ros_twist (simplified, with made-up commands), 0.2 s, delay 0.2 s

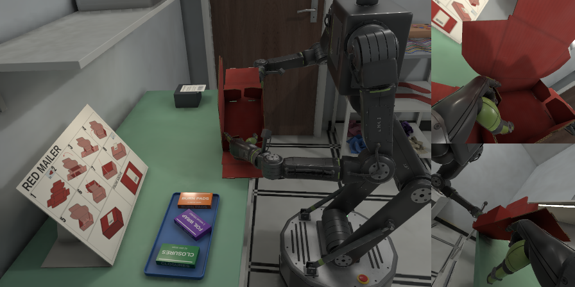R 372 -186 905, 13 71 -69, 12 68 72, 73, tips 15 -13 123, 15 107 123, 6 44 74, -10 40 66, -22 39 60. L 406 85 889, 2 -100 -8, -100 -2 0, 58, tips 10 -3 124, 17 -110 122, 6 -43 74, -10 -41 65, -21 -39 59. Base. Camera 308 1133 1517, 16 -83 -53, -99 -13 -8

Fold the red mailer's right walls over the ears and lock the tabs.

right_twist: {linear: {x: 0.000, y: 0.000, z: 0.000}, angular: {x: 0.00, y: 0.00, z: 0.00}}
right_gripper: {position: 0.073}
right_thumb: {thumb_x: 0.000, thumb_y: 0.000, thumb_z: 0.000}
right_index: {index_x: 0.000, index_y: 0.000, index_z: 0.000}
right_middle: {middle_x: 0.000, middle_y: 0.000, middle_z: 0.000}
right_ring: {ring_x: 0.000, ring_y: 0.000, ring_z: 0.000}
right_little: {little_x: 0.000, little_y: 0.000, little_z: 0.000}
left_twist: {linear: {x: 0.000, y: 0.000, z: 0.000}, angular: {x: 0.00, y: 0.00, z: 0.00}}
left_gripper: {position: 0.058}
left_thumb: {thumb_x: 0.000, thumb_y: -0.006, thumb_z: 0.001}
left_index: {index_x: 0.000, index_y: 0.000, index_z: 0.000}
left_middle: {middle_x: 0.000, middle_y: 0.000, middle_z: 0.000}
left_ring: {ring_x: 0.000, ring_y: 0.000, ring_z: 0.000}
left_little: {little_x: 0.000, little_y: 0.000, little_z: 0.000}
cmd_vel: {linear: {x: 0.000, y: 0.000}, angular: {z: 0.00}}
